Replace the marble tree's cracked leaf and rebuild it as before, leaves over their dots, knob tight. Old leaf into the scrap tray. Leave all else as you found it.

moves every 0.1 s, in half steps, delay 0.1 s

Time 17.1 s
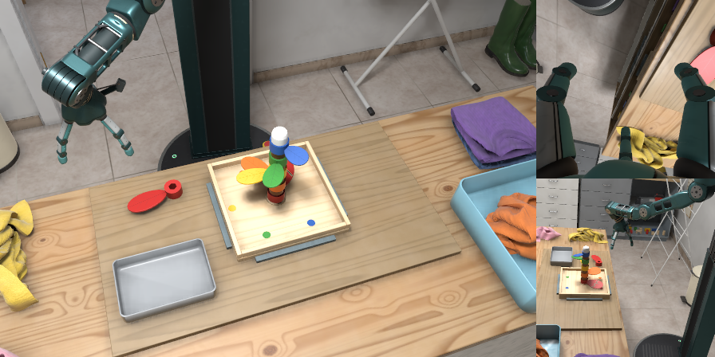C552 R403711446500600500517500402148t500416653i573542653m427542653e435637486

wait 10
R500494500e500494500
R500480500e500480500
R500464500e500466500
R500454500e502462502
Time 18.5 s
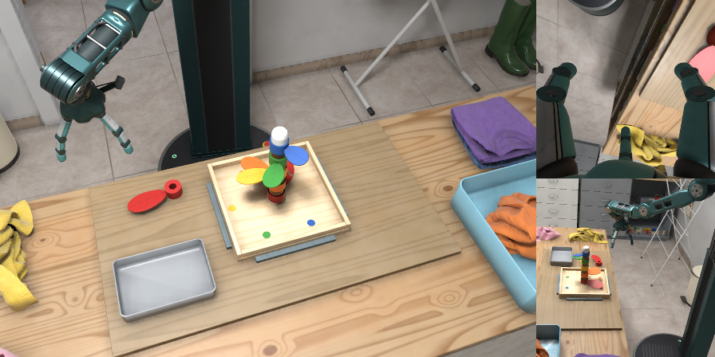C552 R403707446500600500517500402148t500416653i573542653m427542653e435635486

R500456502e502464502
R502464502e500460500
R500480500e498468498
R500494500e500486498
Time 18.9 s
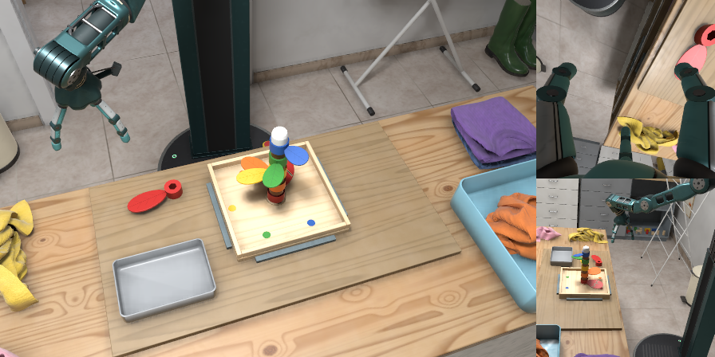C552 R403698446500600500517500402148t500416653i573542653m427542653e435627486

hold
hold
R502498498
R514488496506494496500t500506500i495497500m505497500
